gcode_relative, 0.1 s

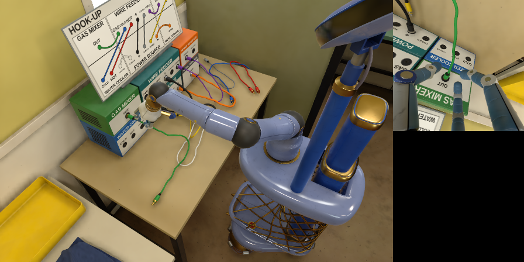R 594 265 1048, 48 -4 -87, 8 100 0, 36, tips 0 -44 147, 10 6 146, -21 10 150. Base. Camera -36 810 1911, 36 -53 -76, -85 -52 -4

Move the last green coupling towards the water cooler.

G91 G1 X0.0 Y0.0 Z0.0 A0.0 B0.0 C0.0 S36.1
M100 (base) 0.0 1.7 0.0
